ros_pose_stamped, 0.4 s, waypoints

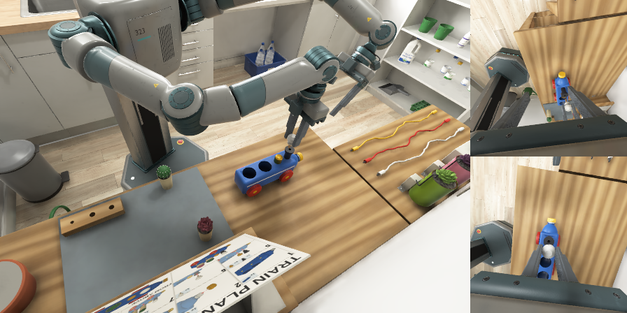R 700 43 963, 0 0 -100, 92 -40 0, 32. L 710 235 1001, -22 -51 -83, 92 -40 0, 99. Base. Camera 844 -518 1506, -34 54 -77, 79 60 7
right_pose: {position: {x: 0.7004, y: 0.0435, z: 0.9629}, orientation: {x: -0.837, y: -0.547, z: 0.001, w: 0.001}}
right_gripper: {position: 0.0318}
left_pose: {position: {x: 0.7103, y: 0.2350, z: 1.0010}, orientation: {x: 0.801, y: 0.522, z: -0.244, w: 0.162}}
left_gripper: {position: 0.0995}
base: {forward: 0.0000, left: 0.0000, turn_left: 0.000}

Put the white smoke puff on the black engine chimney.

right_pose: {position: {x: 0.7024, y: 0.0475, z: 0.9589}, orientation: {x: -0.840, y: -0.542, z: -0.001, w: 0.000}}
right_gripper: {position: 0.0224}
left_pose: {position: {x: 0.7103, y: 0.2347, z: 1.0009}, orientation: {x: 0.801, y: 0.522, z: -0.243, w: 0.161}}
base: {forward: 0.0000, left: -0.0002, turn_left: 0.001}
